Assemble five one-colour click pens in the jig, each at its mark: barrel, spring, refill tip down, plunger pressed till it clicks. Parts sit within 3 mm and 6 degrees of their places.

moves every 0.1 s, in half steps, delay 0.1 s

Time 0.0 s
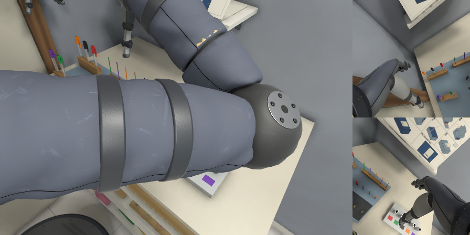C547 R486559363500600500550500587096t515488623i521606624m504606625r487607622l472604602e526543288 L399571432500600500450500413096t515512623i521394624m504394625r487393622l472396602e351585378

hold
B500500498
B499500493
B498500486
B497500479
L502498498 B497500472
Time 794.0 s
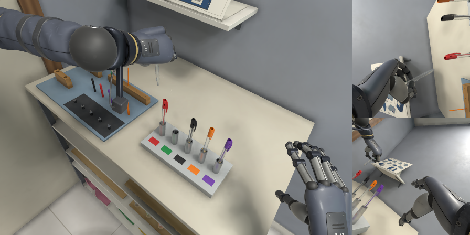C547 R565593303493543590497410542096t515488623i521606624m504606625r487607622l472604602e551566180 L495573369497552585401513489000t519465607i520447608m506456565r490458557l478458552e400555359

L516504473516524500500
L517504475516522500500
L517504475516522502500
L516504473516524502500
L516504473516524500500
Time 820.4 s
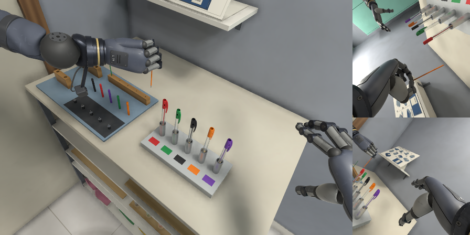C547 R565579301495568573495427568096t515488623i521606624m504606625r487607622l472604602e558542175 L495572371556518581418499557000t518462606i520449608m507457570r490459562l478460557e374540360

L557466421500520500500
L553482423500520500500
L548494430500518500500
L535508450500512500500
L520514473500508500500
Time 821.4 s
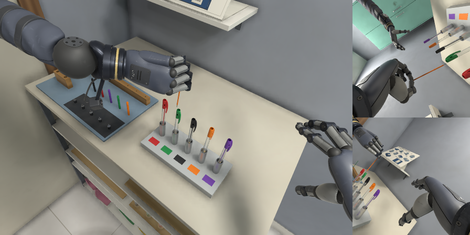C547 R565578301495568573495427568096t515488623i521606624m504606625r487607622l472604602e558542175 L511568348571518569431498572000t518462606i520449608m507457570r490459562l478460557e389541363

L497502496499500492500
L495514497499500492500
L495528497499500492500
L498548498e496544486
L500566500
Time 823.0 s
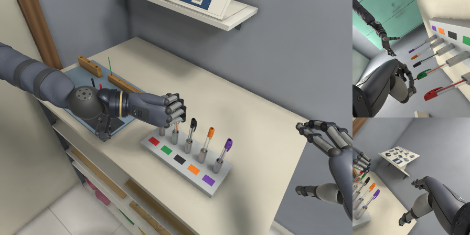C547 R565578301495568573495427568096t515488623i521606624m504606625r487607622l472604602e558542175 L511591347572514568431503572000t518462606i520449608m507457570r490459562l478460557e386563355

L500506500
L500508500
L500508500e502498502
L500508500e504498501
L500506500e502502500
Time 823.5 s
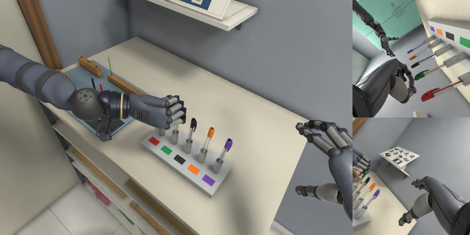C547 R565578301495568573495427568096t515488623i521606624m504606625r487607622l472604602e558542175 L511593348572514568431503572000t518462606i520449608m507457570r490459562l478460557e386564354

L500504500e500504498
hold
L498500500500500502500
L498500500501500504500
hold
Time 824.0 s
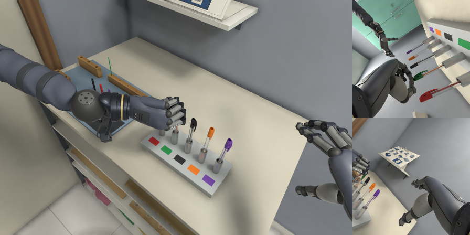C547 R565578301495568573495427568096t515488623i521606624m504606625r487607622l472604602e558542175 L511594348571514568431503572000t518462606i520449608m507457570r490459562l478460557e386564354

L498500500498500502500
L498500500499500504500
hold
hold
hold
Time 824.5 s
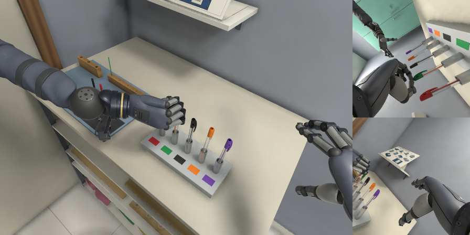C547 R565578301495568573495427568096t515488623i521606624m504606625r487607622l472604602e558542175 L511594348571517568430501572000t518462606i520449608m507457570r490459562l478460557e387562356

hold
hold
hold
hold
hold
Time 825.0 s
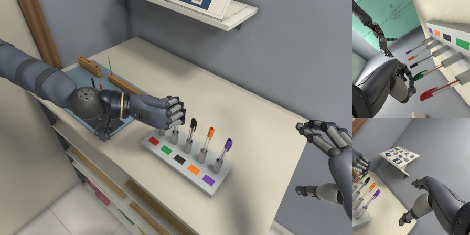C547 R565578301495568573495427568096t515488623i521606624m504606625r487607622l472604602e558542175 L511594348571517568430501572000t518462606i520449608m507457570r490459562l478460557e387562356

hold
L498498500
L498496500
L500494500
L500492500
L500490500
L500488500
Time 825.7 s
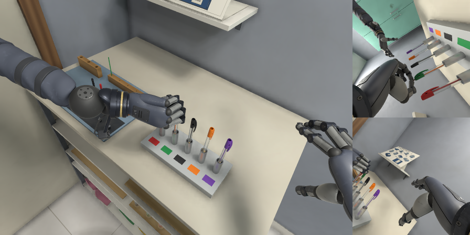C547 R565578301495568573495427568096t515488623i521606624m504606625r487607622l472604602e558542175 L511593348571517568430501572000t518462606i520449608m507457570r490459562l478460557e387561356

L500484500500500498500
L500484500
L500490500
hold
hold
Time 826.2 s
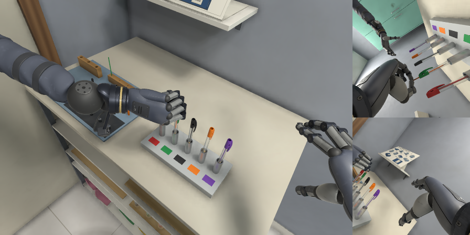C547 R565578301495568573495427568096t515488623i521606624m504606625r487607622l472604602e558542175 L511590348571516568431501572000t518462606i520449608m507457570r490459562l478460557e387559357

L500508498500500498500
L498516498
L498518498
L498516500
L500512500
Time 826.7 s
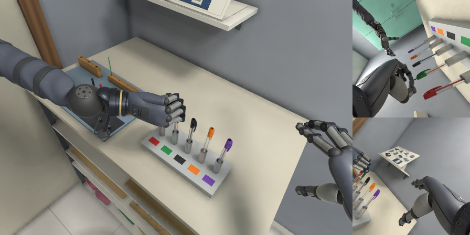C547 R565578301495568573495427568096t515488623i521606624m504606625r487607622l472604602e558542175 L511592348571516568431502572000t518462606i520449608m507457570r490459562l478460557e386562355

L500508500
L500504500
hold
L500500500500500502500
hold
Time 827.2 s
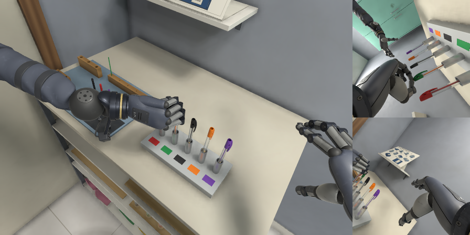C547 R565578301495568573495427568096t515488623i521606624m504606625r487607622l472604602e558542175 L510594348571516568431502572000t518462606i520449608m507457570r490459562l478460557e386564355

L500498500500500502500
L500500500502500502500
hold
L500500500502500498500
hold
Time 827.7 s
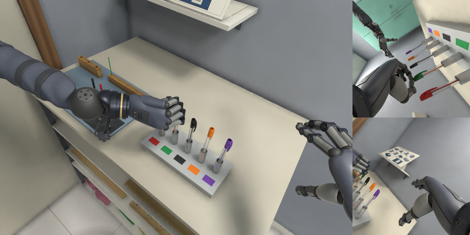C547 R565578301495568573495427568096t515488623i521606624m504606625r487607622l472604602e558542175 L511594348571516569430500572000t518462606i520449608m507457570r490459562l478460557e387562355

L500500498498500500500
L500498500
L500494500
L498492500
L498488500
